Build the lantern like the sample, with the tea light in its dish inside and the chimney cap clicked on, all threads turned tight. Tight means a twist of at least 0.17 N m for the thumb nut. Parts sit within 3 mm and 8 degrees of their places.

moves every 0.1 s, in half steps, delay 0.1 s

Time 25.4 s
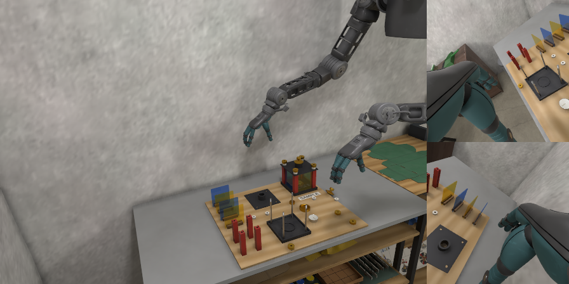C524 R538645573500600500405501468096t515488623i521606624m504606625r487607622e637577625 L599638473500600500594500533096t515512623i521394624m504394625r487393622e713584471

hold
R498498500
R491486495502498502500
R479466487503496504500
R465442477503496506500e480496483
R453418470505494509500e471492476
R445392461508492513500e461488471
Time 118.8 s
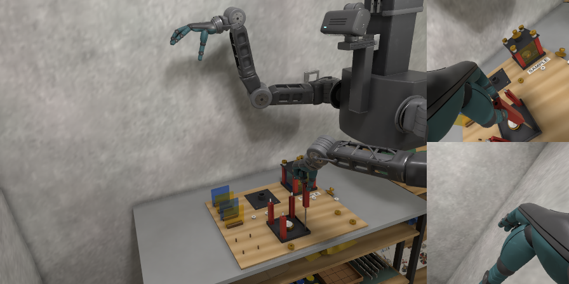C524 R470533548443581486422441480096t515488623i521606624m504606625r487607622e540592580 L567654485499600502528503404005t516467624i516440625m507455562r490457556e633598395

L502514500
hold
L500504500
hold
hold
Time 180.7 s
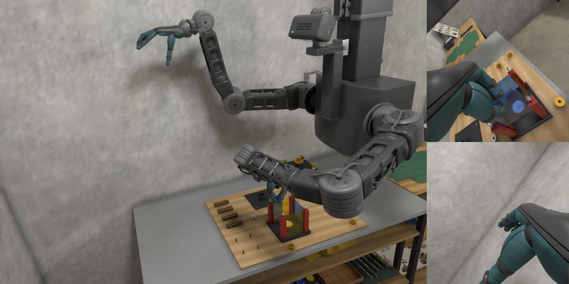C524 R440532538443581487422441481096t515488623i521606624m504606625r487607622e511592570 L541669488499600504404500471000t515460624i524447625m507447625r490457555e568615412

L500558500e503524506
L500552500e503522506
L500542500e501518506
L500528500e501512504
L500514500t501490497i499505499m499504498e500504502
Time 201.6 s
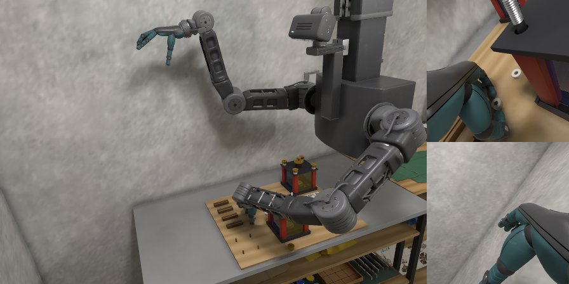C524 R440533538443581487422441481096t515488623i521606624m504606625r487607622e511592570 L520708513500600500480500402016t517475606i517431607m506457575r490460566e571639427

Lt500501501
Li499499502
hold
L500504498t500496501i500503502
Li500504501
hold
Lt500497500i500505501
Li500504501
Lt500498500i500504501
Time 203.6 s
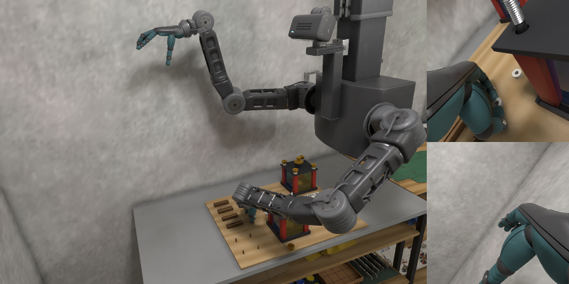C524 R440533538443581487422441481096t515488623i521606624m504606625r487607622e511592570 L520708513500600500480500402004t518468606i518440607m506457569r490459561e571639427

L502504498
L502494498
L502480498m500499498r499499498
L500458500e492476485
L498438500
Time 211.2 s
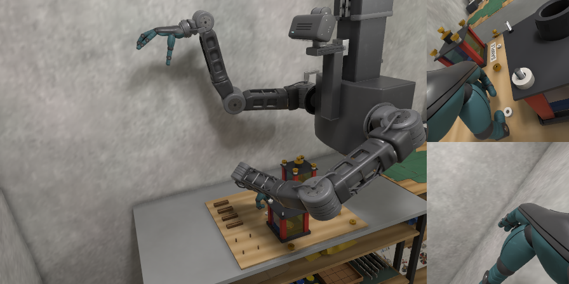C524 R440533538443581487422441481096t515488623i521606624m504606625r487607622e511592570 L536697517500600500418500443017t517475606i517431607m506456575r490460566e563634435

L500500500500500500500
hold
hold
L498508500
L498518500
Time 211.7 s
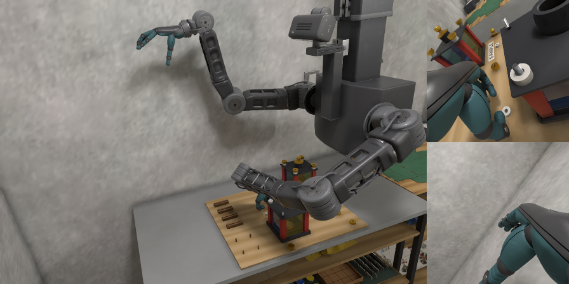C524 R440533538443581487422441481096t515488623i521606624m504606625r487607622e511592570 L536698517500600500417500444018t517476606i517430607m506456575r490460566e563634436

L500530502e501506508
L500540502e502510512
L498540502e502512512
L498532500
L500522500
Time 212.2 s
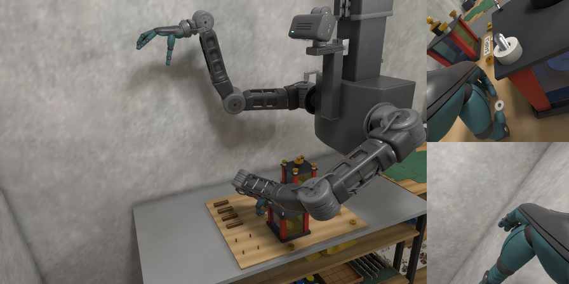C524 R440533538443581487422441481096t515488623i521606624m504606625r487607622e511592570 L535706518500600500417500444018t517476606i517430607m506456575r490460566e564636438

L500512500
hold
L500504498500500500500
hold
Li499499502
Lt501495501i500504502
Li500504501
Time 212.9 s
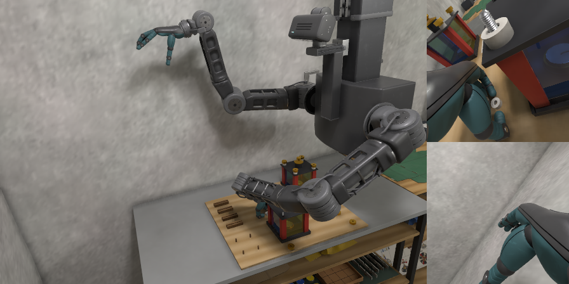C524 R440533538443581487422441481096t515488623i521606624m504606625r487607622e511592570 L535708518500600500417500444017t517476606i517431607m506456575r490460566e564637439

hold
Li500505501
L500504498500500500500t500498500
Lt500498500i500504501
Lt500497500i500505501
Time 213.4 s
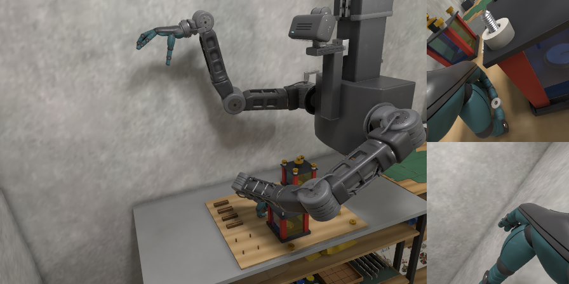C524 R440533538443581487422441481096t515488623i521606624m504606625r487607622e511592570 L535708518500600500417500444009t517471607i518437607m506456575r490460566e564637439

Lt500497500
Lt500497500i500505500
L498506498t500500499i500501499m500500499r500500499
Lt501498498i501502498m500500497r500500497
hold
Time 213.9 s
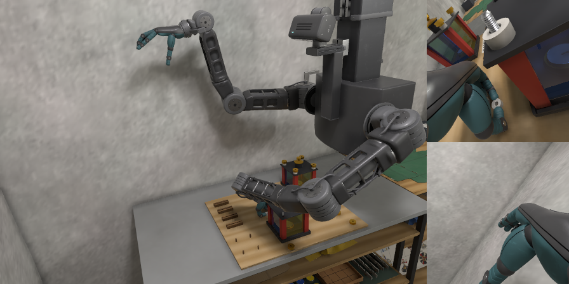C524 R440533538443581487422441481096t515488623i521606624m504606625r487607622e511592570 L535708518500600501417501444006t517469606i518440607m506456574r490460566e564637439

Lt501497499i501503499m500500497r500500497
Li500504500m500500497r500500497
hold
Lm500500497r500500497
hold
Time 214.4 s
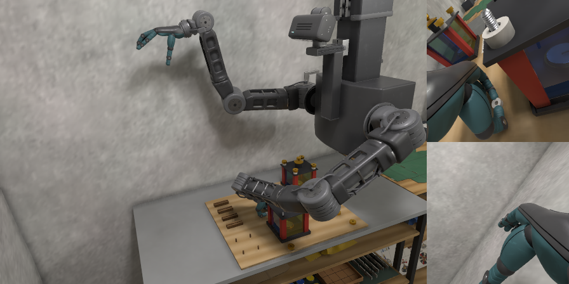C524 R440533538443581487422441481096t515488623i521606624m504606625r487607622e511592570 L535708518500600501417501444005t518468606i518440607m506456570r490460561e564637439

L498502498m500500497r500499498
L498494498
L498480498
L500456498
L500436498
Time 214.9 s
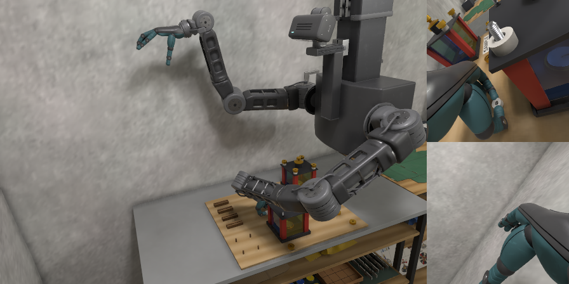C524 R440533538443581487422441481096t515488623i521606624m504606625r487607622e511592570 L535706518500600500417500444005t518468606i518440608m506456566r490459559e564637439

L500416500e488464480
L500404500e486458480
L501402496e489458478
L504408488e493462475
L506422472
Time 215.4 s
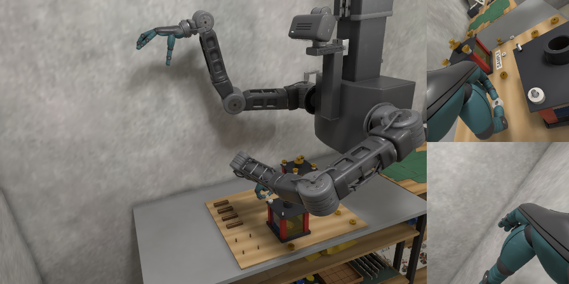C524 R440533538443581487422441481096t515488623i521606624m504606625r487607622e511592570 L535683517500600500417500444005t518468606i518440608m506456566r490459559e561628433

L510438453
L515456431
L519472416
L520482406e542484423
L521486402e548484424
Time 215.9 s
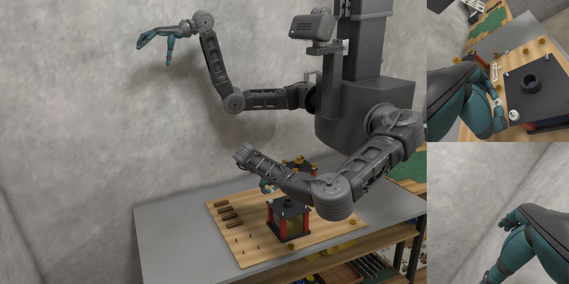C524 R440533538443581487422441481096t515488623i521606624m504606625r487607622e511592570 L539669501500600501417500444005t518468606i518440608m506456566r490459559e566622420

L518492408e549488434
L517502417t499499499i501504498m500499499r500499499e548492444
L514512435
L510518453
L505520474
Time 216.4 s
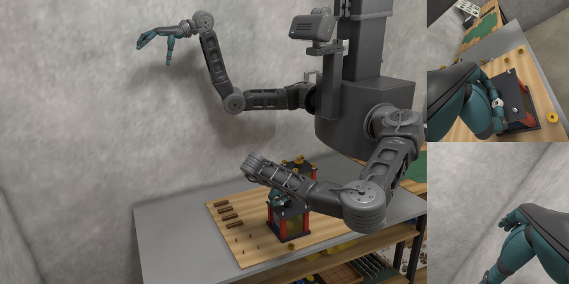C524 R440533538443581486422441481096t515488623i521606624m504606625r487607622e511592570 L544669480500600501417500444005t518468606i518440608m506455565r490458558e578619403

L501518490
L500512498
hold
hold
hold
hold
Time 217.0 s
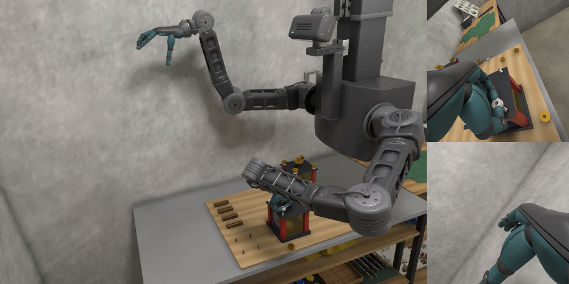C524 R440533538443581487422441481096t515488623i521606624m504606625r487607622e511592570 L544673477500600500417500444005t517468606i518440608m506455565r490458558e581620402

L500502500
L500504500
L500508502
L500516502
L500524500
L500528500
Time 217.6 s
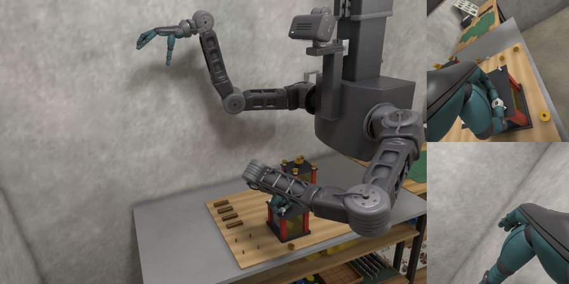C524 R440533538443581487422441481096t515488623i521606624m504606625r487607622e511592570 L544675478500600500417500444005t517468606i518440608m506455565r490458558e581621402

L500528500
L500520500
L500512500
L500506500t500499500i500501500
Lt500501500i500499500
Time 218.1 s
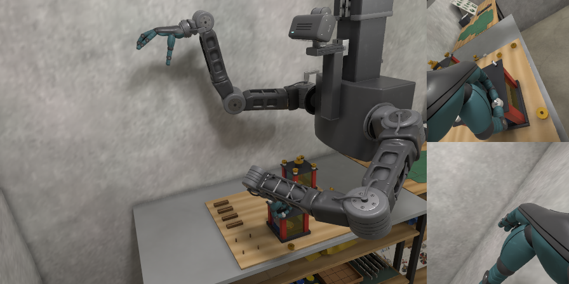C524 R440533538443581487422441481096t515488623i521606624m504606625r487607622e511592570 L544680478500600500417500444005t517468606i518440608m506455565r490458558e581624403

Lt500504501i500496500
Lt500506501i500494500
Lt499512501i498486500m500501504r500501504
Lt499512501i498486500m500500505r500501505
Lt499512501i498488500m500501507r500502506
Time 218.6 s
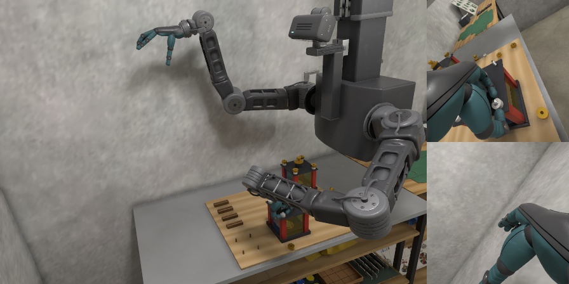C524 R440533538443581487422441481096t515488623i521606624m504606625r487607622e511592570 L544680478500600500417500444018t517476607i518431607m506456567r490458560e581624403

Lt500502499i498493500r500501504
Lt500498499i498496501m500501504r500501503
Lt500496499m500500502
Li499500502r500500501
hold
Lt500499500i499501502
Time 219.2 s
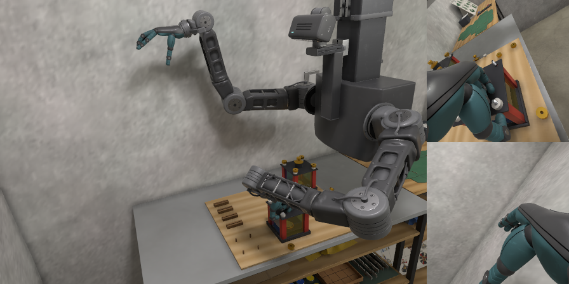C524 R440533538443581487422441481096t515488623i521606624m504606625r487607622e511592570 L544680477500600500417500444024t517479606i516423607m506457574r490460566e581624403

Li499502501
hold
Li499502501
Li499502501
Li500503501
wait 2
Li499502501
hold
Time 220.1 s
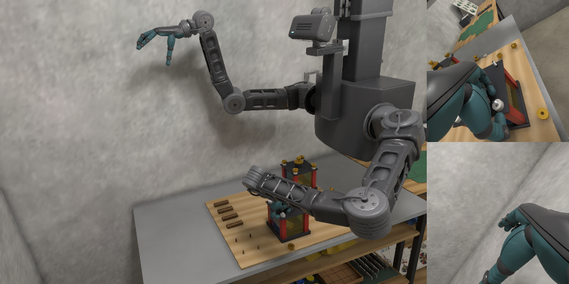C524 R440533538443581487422441481096t515488623i521606624m504606625r487607622e511592570 L545680478500600501417501444021t517478606i517428608m506457574r490460566e581624403

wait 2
L498494498
L498482498i499500501
L498468500
L500460500i500499499
L500462500e495476495
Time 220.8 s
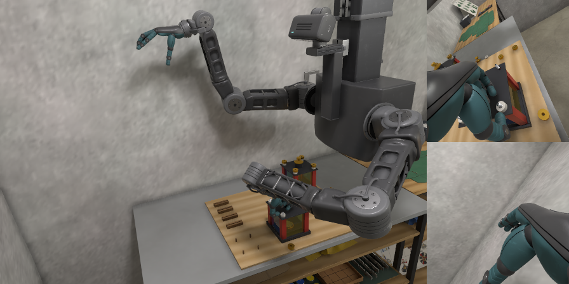C524 R440533538443581487422441481096t515488623i521606624m504606625r487607622e511592570 L544675477500600500417500444021t516478606i516428609m506457574r490460566e581623402

L500472500e496484498
L500484500e498492500
hold
hold
hold
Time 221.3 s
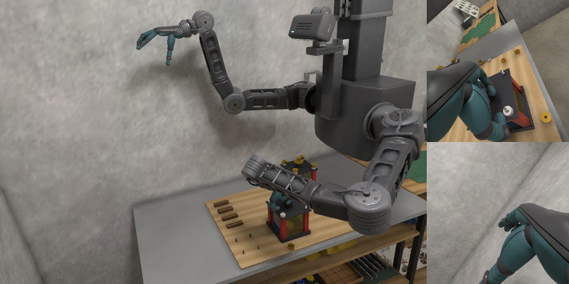C524 R440533538443581487422441481096t515488623i521606624m504606625r487607622e511592570 L544670478500600500417500444021t516479606i517428608m506457574r490460566e580619402

B499500500
B491500500
B477500500
B462500500
B450500499
B443500499
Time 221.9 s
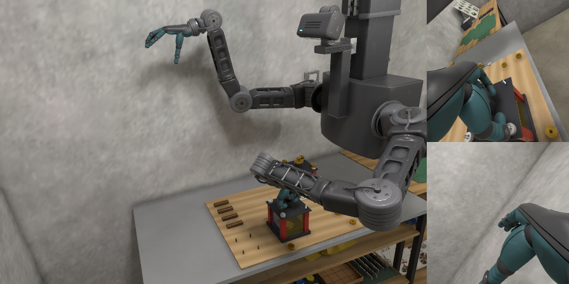C524 R450532541443581487422441481096t515488623i521606624m504606625r487607622e519592573 L554670481500600500417500444021t516479606i517428608m506457574r490460566e588619404

B441500499
B445500500
B454500500
B468500500
B484500500
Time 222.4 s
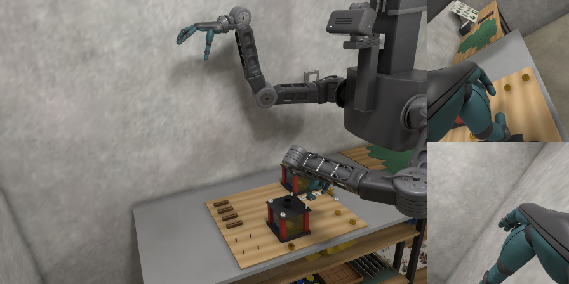C524 R477533551443581487421441481096t515488623i521606624m504606625r487607622e546592582 L582671490500600500417500445021t516479606i517428608m506457574r490460566e615619414

hold
hold
hold
hold
hold
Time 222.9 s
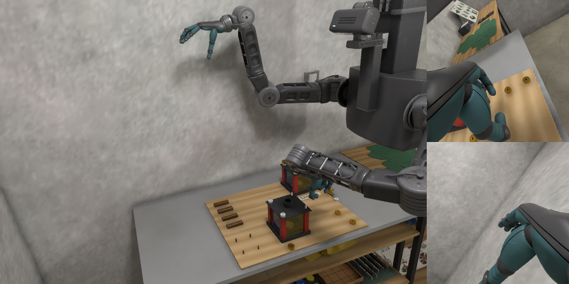C524 R479533551443581487421441481096t515488623i521606624m504606625r487607622e549592583 L583670491500600500417500444021t516479606i517428608m506457574r490460566e619619415

hold
L500502502500496500500
L501504508500490500500
L502508514500482500500
L504510519500476500500
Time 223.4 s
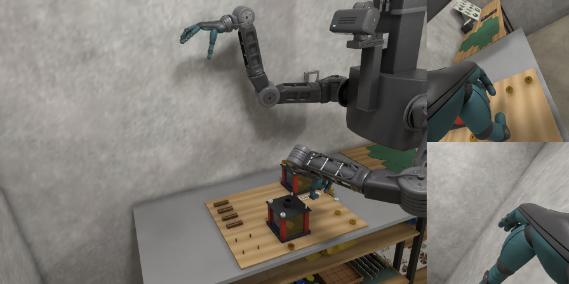C524 R479533551443581487421441481096t515488623i521606624m504606625r487607622e550592583 L583671492500600500420500441021t516479606i517428608m506457574r490460566e619620415

L505514523500470500500
L505516527500464500500
L506518529500462500500
L506518529502462500500t500499500i500501500
L506518529502462500500
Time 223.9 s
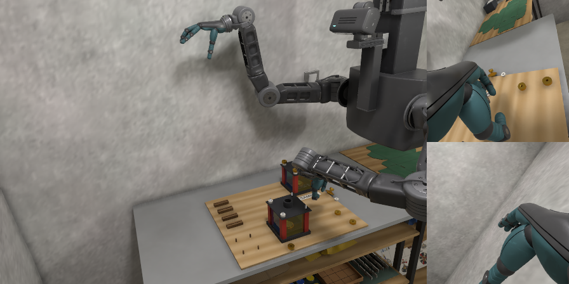C524 R479533551443581487421441481096t515488623i521606624m504606625r487607622e550592583 L584675499500600500441500419021t516479606i517428608m506457574r490460566e623623413

L504516529500462500500e513504492
L506516531500462500500
L506516529500462500500i500501500
L506518529500462500500i500501500
L504518529500462502500i500500499
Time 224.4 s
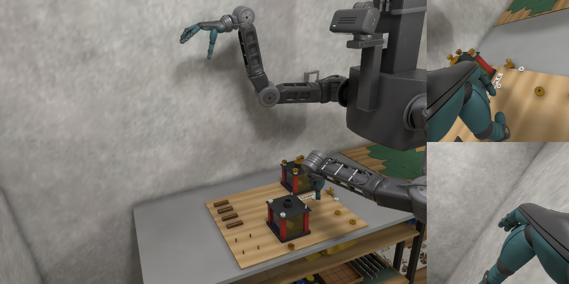C524 R479533551443581487421441481096t515488623i521606624m504606625r487607622e550592583 L586680506501600500472500404020t517478606i517429608m506457574r490460566e626625412

L504516529502462502500i500499500
L506516529502462500500i500499500
L508518529500462500500i500500501
L506518531500462500500
L504518531500462500500i500501500
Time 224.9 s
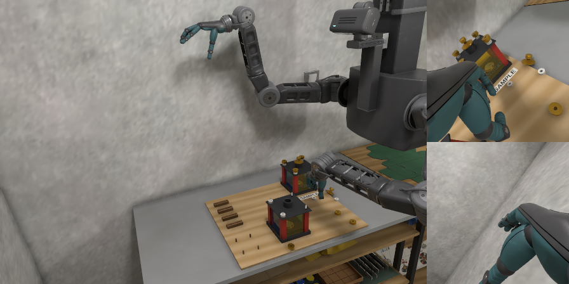C524 R479533551443581487421441481096t515488623i521606624m504606625r487607622e550592583 L587684514500600500507500400020t516477606i517429608m506457574r490460566e629629412

L506516529500462500500t500499500
L506516529500462500500
L506516529502460500500
L506518529502460500500e505536521
L506518529500462500500i500501500
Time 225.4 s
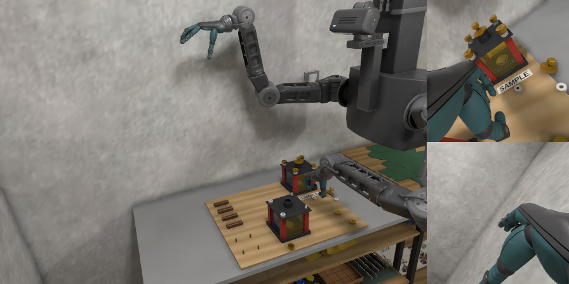C524 R479533551443581487421441481096t515488623i521606624m504606625r487607622e550592583 L588689522500600500541500409019t517477606i517429608m506457574r490460566e630636415

L504518529500462500500
L504516531500462500500
L506516531500462500500
L506516531500462502500i500501500
L504518529500462502500i500501500
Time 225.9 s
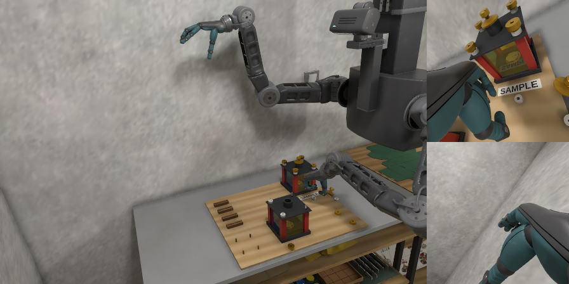C524 R479533551443581487421441481096t515488623i521606624m504606625r487607622e550592583 L590693530501600500569500428018t516476606i517430608m506457574r490460566e632648423

L504518529500462500500i500499500
L505514527500466500500i500499500
L505512523500472500500
L504510515498480500500
L503506508498486500500
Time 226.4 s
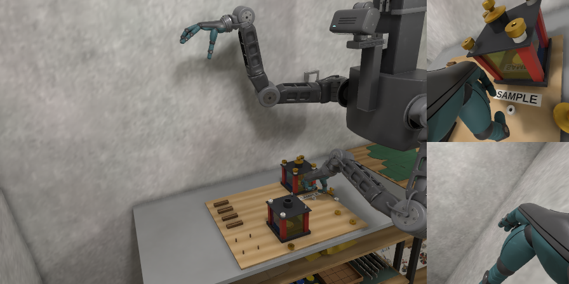C524 R479533551443581487421441481096t515488623i521606624m504606625r487607622e550592583 L591697536500600500588500452018t516476606i517430608m506457574r490460566e634659435

L499502504
hold
hold
hold
L502510500
L502520502e502498496
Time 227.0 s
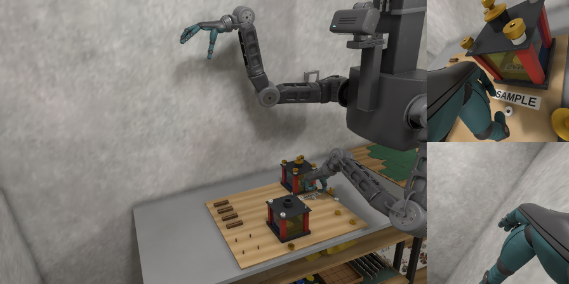C524 R479533551443581487421441481096t515488623i521606624m504606625r487607622e550592583 L591698537500600500590500456018t516476606i517430608m506457574r490460566e635661438

L502534502e506500497
L500540502502500502500e510504497
L502542500
L502534500
L500522500
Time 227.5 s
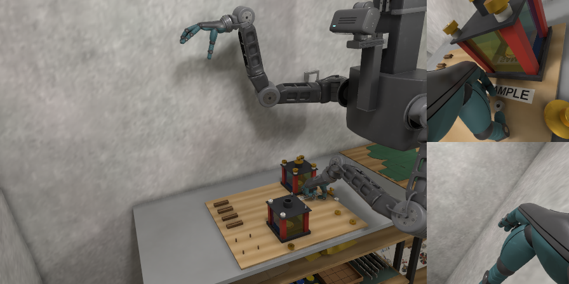C524 R479533551443581487421441481096t515488623i521606624m504606625r487607622e550592583 L591707538500600500590500456018t516476606i517430608m506457574r490460566e637662438

L500512500
hold
Li500500501
Lt501499501
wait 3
Lt501495500i500505501
hold
hold
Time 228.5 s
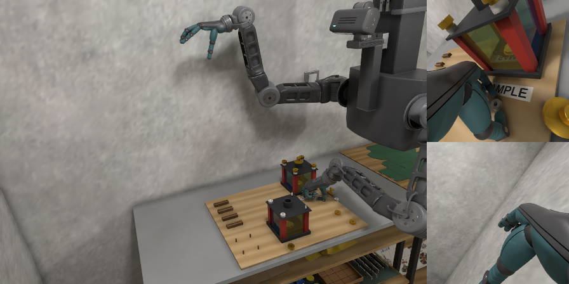C524 R479533551443581487421441481096t515488623i521606624m504606625r487607622e550592583 L591709538499600501590501456017t517476606i517431607m506457574r490460566e638662438

L502504498i500505500
Lt500498500
Li500505500
Lt500497500i500504500
Lt500497500i500504500
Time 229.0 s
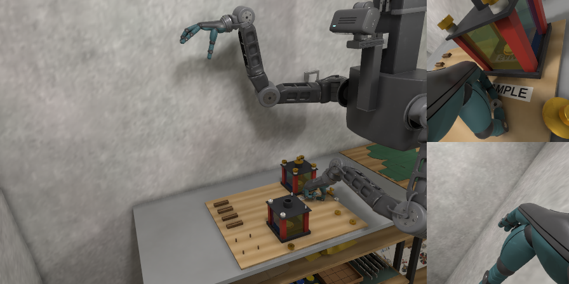C524 R479533551443581487421441481096t515488623i521606624m504606625r487607622e550592583 L591709538499600501590501456008t517470606i518438607m506457574r490460566e638662438

Li500502500
Lt500499499m500500499
Lt501498499i501503499m500500497r500500497
hold
Lt500497499i500504499m500500497r500500497
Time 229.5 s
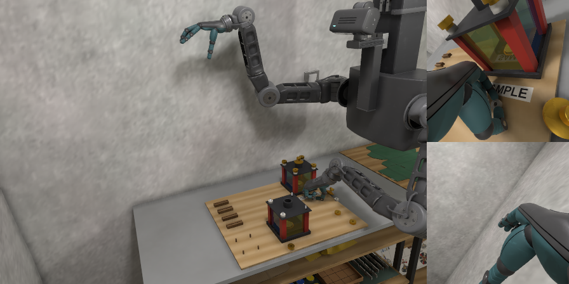C524 R479533551443581487422441481096t515488623i521606624m504606625r487607622e550592583 L591709538499600501590501456005t517469606i518440607m507456573r490460565e638662438

Li500504499m500500497r500500497
Lm500500497
Lm500500497r500500497
L500494498
L499480496m500500497r500499498
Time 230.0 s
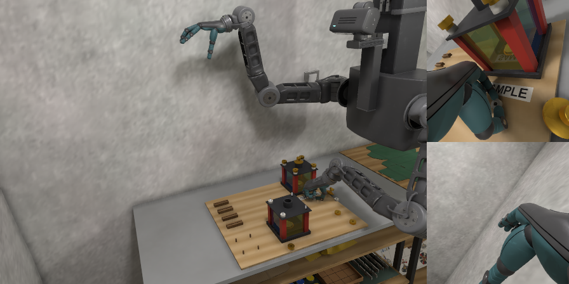C524 R479533551443581487421441481096t515488623i521606624m504606625r487607622e550592583 L591709538499600501590501456005t518468606i518440608m507456568r490460561e638662438

L491458491500496500500
L480442481500492500500
L468432470500486500500e479482489
L455426460500480500500e475478489
L446426453500476500500e477478489
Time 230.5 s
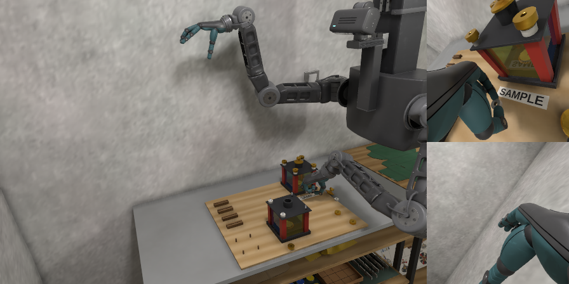C524 R479533551443581487421441481096t515488623i521606624m504606625r487607622e550592583 L587697534499600500592501461004t518468606i518440608m507456565r490459559e635660436

L442428448500472500500e477480489
L441432444498472500500
L439432444498472500500
L439430444500472500500
L440434446500472500500
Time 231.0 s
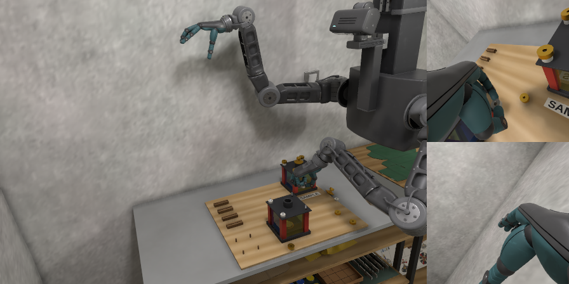C524 R479533551443581487422441481096t515488623i521606624m504606625r487607622e550592583 L573678520499600500599501484004t518468606i518440608m507456565r490459559e629654433

L446452453500476500500
L455474462500480500500
L469500472498486500500
L480516481498490500500e503496494
L491526491e507500493
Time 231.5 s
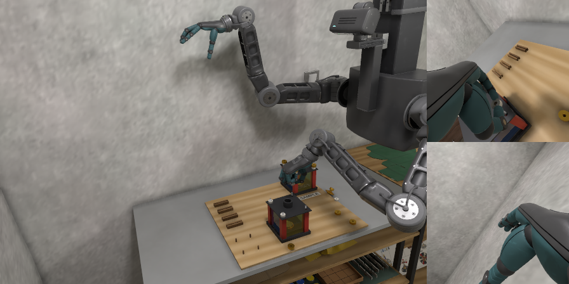C524 R479533551443581487422441481096t515488623i521606624m504606625r487607622e550592583 L560668508500600500600500504004t518468606i518440608m507456565r490459559e625651433

L497526496
L500518500
hold
hold
hold
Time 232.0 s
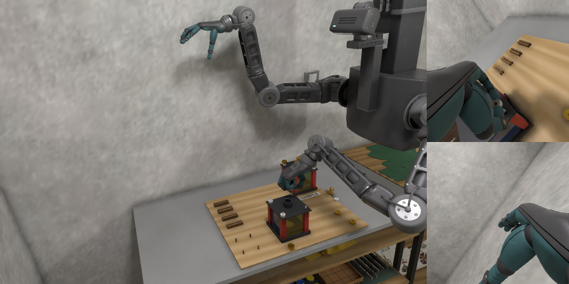C524 R479533551443581487421441481096t515488623i521606624m504606625r487607622e550592583 L559673507500600500600500506004t518468606i518440608m507456565r490459559e626651432

Lt499499499i501505497m500499500r500499499
hold
L500500500
L502502498
L502504496
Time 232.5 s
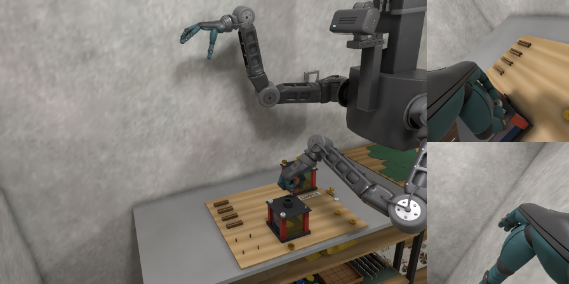C524 R479533551443581487421441481096t515488623i521606624m504606625r487607622e550592583 L559673507500600500600500506005t517468606i518440608m507456565r490458558e626651432

L502508496
L502516496502500500500
L500524498
L500528498
L500528500
